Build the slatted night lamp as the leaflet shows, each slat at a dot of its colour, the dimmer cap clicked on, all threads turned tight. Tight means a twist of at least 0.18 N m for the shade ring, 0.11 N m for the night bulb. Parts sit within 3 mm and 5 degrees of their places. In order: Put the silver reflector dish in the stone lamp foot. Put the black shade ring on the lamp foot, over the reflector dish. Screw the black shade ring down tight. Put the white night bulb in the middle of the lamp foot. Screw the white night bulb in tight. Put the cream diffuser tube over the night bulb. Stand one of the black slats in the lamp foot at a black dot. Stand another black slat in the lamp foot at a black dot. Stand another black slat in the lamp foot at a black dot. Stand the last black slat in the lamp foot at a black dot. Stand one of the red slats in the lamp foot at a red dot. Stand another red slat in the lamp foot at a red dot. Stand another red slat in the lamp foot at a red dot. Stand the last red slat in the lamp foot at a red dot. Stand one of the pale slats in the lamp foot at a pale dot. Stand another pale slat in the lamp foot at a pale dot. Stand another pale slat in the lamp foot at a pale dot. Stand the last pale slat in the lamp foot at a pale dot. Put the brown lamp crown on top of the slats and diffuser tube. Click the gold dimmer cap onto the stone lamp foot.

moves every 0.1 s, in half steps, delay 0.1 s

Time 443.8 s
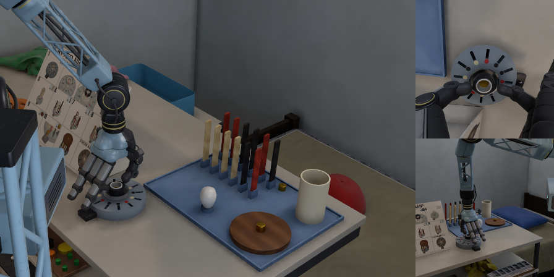C530 R450750609500600500436500423048t500463658i530622660m500535660r470619662e381591586

R500494496500424500500i500504496
R498494498498420500500i500503497r500505496
R502494498500418502500e520482498
R502496498500416502500
R500498498500416500500i500503497r500504496
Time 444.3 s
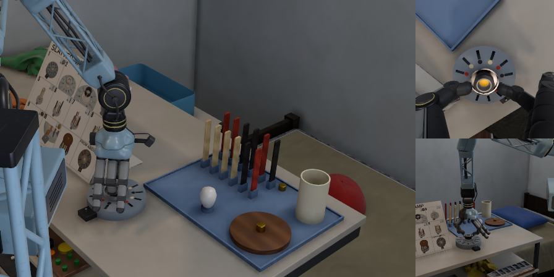C530 R451748609500600500504500400048t500463658i530620661m500535660r470622660e388584586

R500498500500416500500
R502498500500414500500i500503497e530486499
R502500500500414502500i500503497r500504496
R500500500500412502500i500503497
R500500502500410500500i500503497
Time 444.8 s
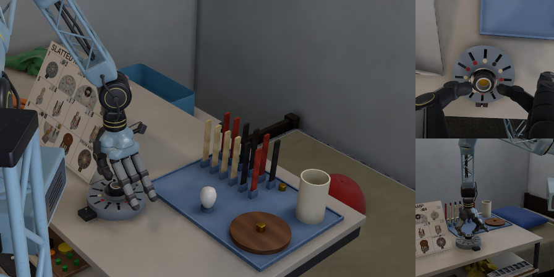C530 R451748609500600500574500433048t500463658i530618663m500535660r470621660e396579586

R500500502500408500500e539482496
R500504500500408502500
R500506500500406502500
R502506500500404502500i500506495e555486494
R500504502500400502500
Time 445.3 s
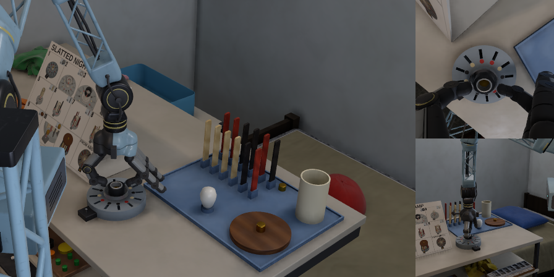C530 R451749609500600500599500514048t500463658i530616665m500535660r470621660e409575585

R498504502500394502500
R500502500502392502500i500505496
R500500500502422500500i500505496
R500498500500466500500i500505496
Ri500504496
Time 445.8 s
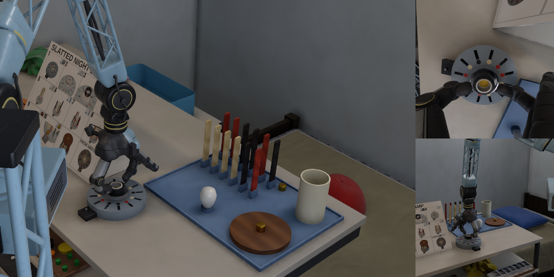C530 R451749609500600501556499583048t500463658i530621660m500535660r470621660e424571582

hold
hold
hold
R500500502
R502500502
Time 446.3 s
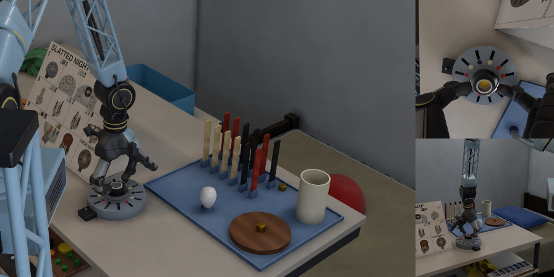C530 R451749609500600500556500583048t500463658i530624657m500535660r470621660e424571582

hold
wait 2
Rt500503500m500496500r500503497
Rt500504500m500495500
Rt500504500
Rm500495500
